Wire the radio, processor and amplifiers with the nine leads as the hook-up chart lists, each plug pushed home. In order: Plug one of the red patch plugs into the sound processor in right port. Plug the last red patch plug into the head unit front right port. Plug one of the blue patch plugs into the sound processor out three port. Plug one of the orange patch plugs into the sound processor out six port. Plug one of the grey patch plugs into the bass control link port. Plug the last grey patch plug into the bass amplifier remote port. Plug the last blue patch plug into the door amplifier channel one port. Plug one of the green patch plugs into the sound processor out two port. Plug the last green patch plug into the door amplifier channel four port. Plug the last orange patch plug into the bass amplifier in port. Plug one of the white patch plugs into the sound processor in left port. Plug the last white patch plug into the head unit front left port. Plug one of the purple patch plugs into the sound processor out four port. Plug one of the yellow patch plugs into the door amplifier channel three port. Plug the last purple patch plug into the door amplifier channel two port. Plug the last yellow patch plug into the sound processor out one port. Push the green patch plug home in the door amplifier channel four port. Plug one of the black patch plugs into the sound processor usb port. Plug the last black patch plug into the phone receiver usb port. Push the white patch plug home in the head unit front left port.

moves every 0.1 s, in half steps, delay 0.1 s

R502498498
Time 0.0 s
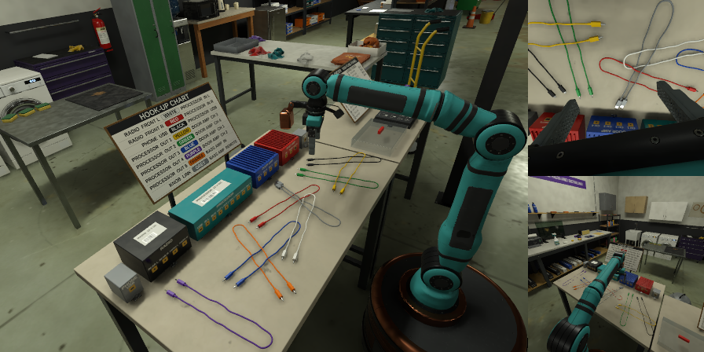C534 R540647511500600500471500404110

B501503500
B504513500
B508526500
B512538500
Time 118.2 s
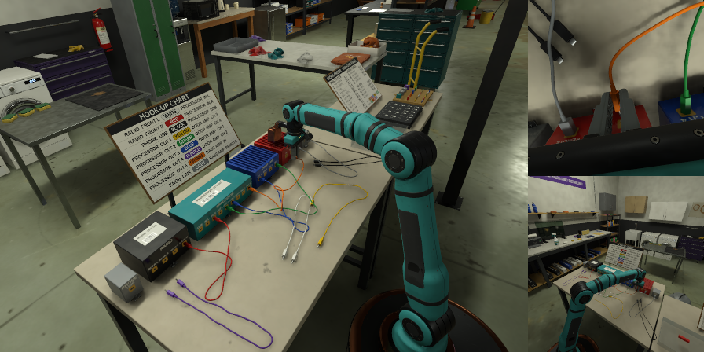C534 R525693566500600500443500418012

hold
hold
hold
hold
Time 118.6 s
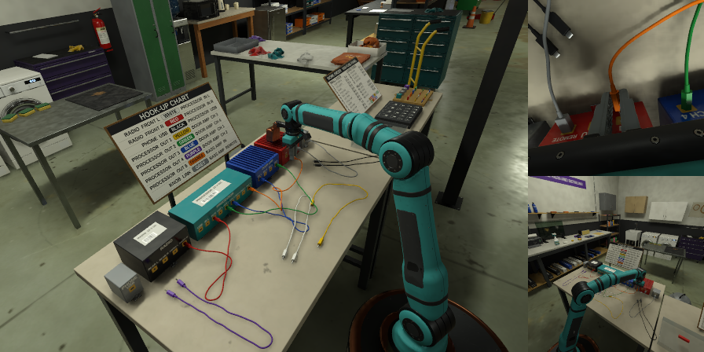C534 R524693567500600500443500418012

hold
hold
R500496496
hold
hold
R502496496
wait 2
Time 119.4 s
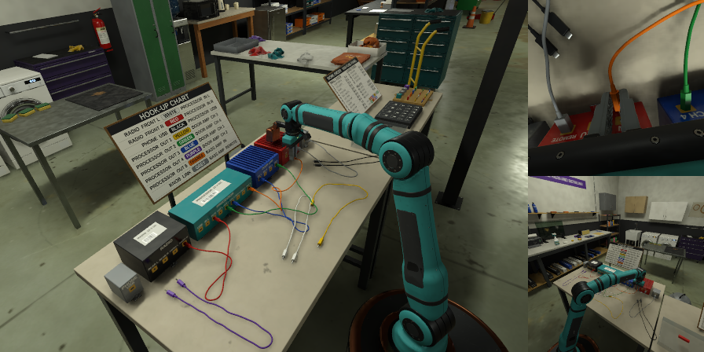C534 R524693566500600500443500418012

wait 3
R498496500498500496500
R496496502496500494500
R492496505496500494500
R487498509
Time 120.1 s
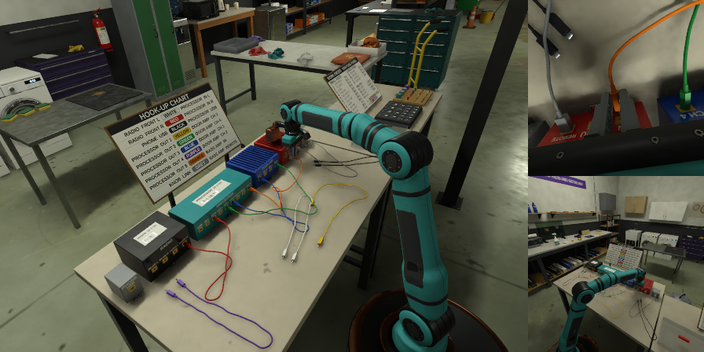C534 R523693566502600499443500418012

R479496514
R473498518
R475498516
hold
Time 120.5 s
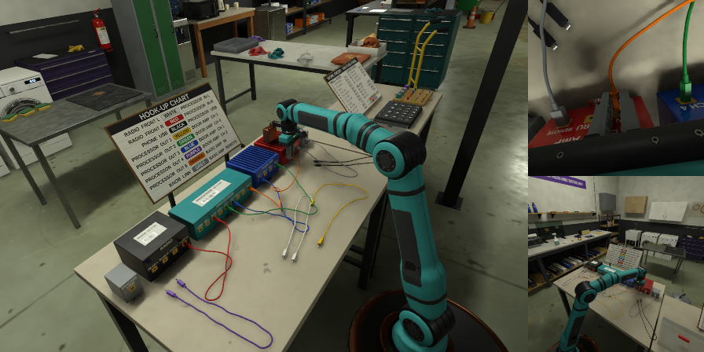C534 R521693568504600497443500418012

R492498505502500502500
R494498504
R498498502
R502498498
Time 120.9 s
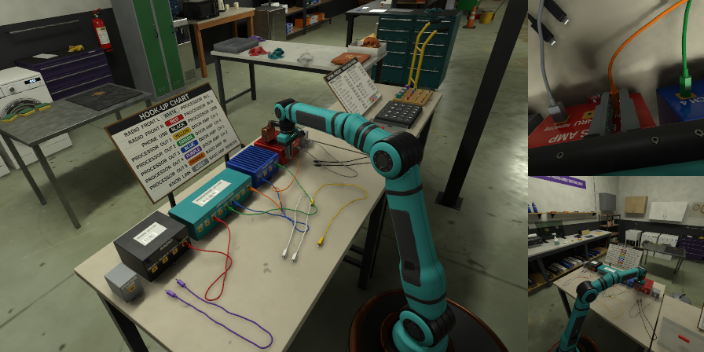C534 R520693569504600497443500418012

R504498496
hold
hold
R502498498500500500516
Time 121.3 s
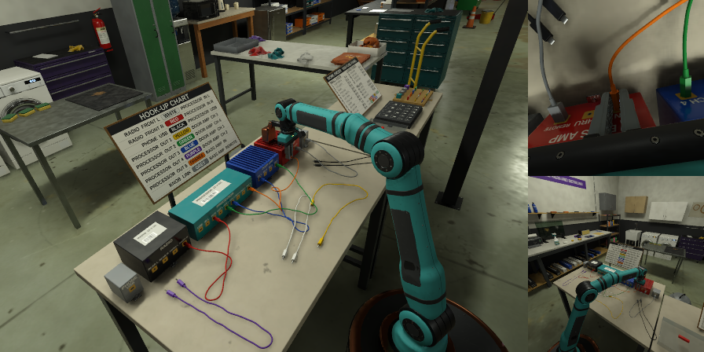C534 R520693569503600498443500418012

hold
hold
hold
R502492496
R504480494
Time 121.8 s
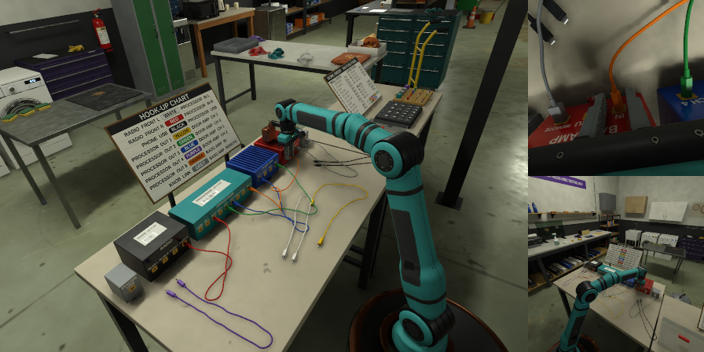C534 R520693569503600497443500418028

R507464487500498500500
R507444460502488500500
R506434426502476502500
R499446388502460504500
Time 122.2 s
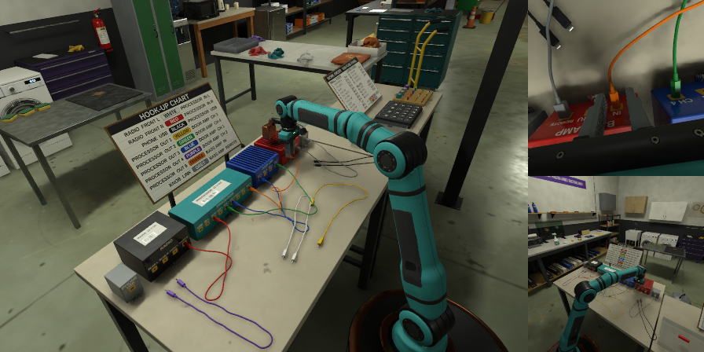C534 R521687566503600498446500416028

R492472365502450504500
R485492352502442504500
R484498348502442504500
R484498346500442504500
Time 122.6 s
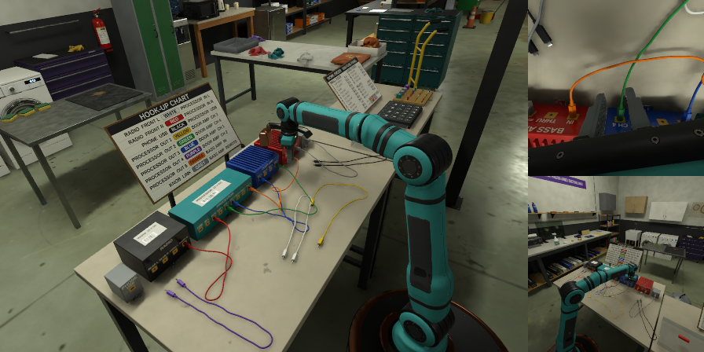C534 R519682542501600500474501403028

R484498346500442504500
R482496346498440506500
R482496346498440506500
R484496346498442506500
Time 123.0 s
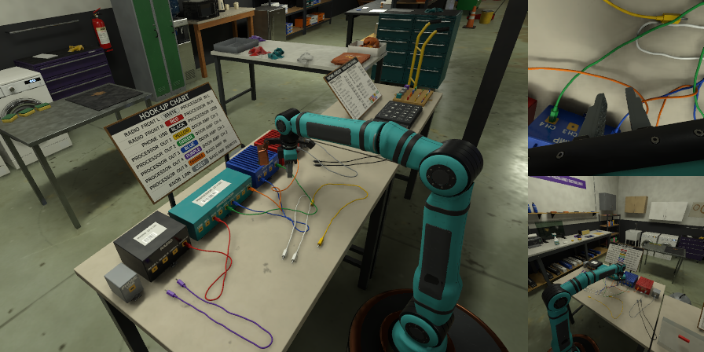C534 R516682515499600501511501401028

R484498346498442504500
R484496346498442504500
R482496344496442504500
R482496344496442506500
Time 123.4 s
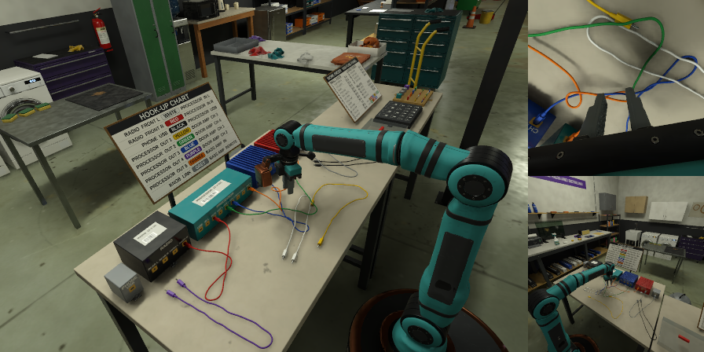C534 R513682488497600499545501411028

R484498344494442506500
R484498346494440504500
R484498346494440504500
R484498346494442504500
